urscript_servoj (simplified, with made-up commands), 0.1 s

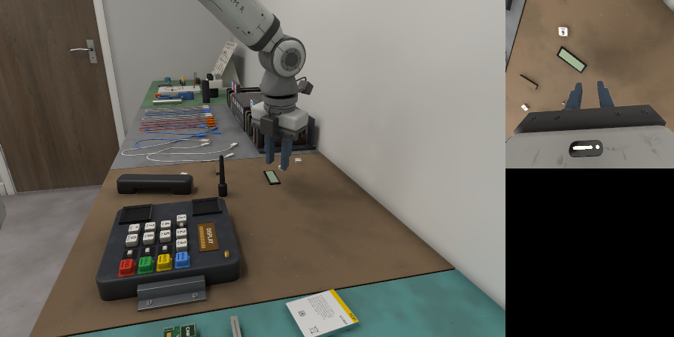R joints -3 47 83 9 46 -30, 698 56 74, 6 12 -99, 45 -89 -8, 28. Torso joints 488. Base. Camera 370 -506 339, 39 83 -40, 90 -43 0
servoj([-0.0466, 0.8151, 1.4536, 0.1656, 0.8109, -0.5233])
rq_move(189)
set_torso([0.488])
set_base([0.000, 0.000, 0.0000])

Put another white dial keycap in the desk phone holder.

servoj([-0.0896, 0.9324, 1.2290, 0.1870, 0.8895, -0.6498])
